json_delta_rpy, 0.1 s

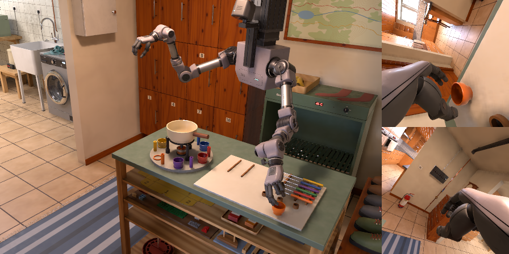R 644 -405 500, 46 -2 -89, 89 9 45, 30, tips 15 25 125, 22 69 125, 5 70 125, -11 40 66, -27 38 59. L 545 703 83, -15 54 -83, -97 -26 1, 65, tips 15 -7 125, 24 -87 125, 5 -86 126, -11 -40 66, -27 -38 59. Base. Camera 1543 1439 931, -53 -74 -41, -82 57 3

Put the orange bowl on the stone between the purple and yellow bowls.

{"left": {"position": {"x": -0.4, "y": 0.2, "z": -1.7}}}
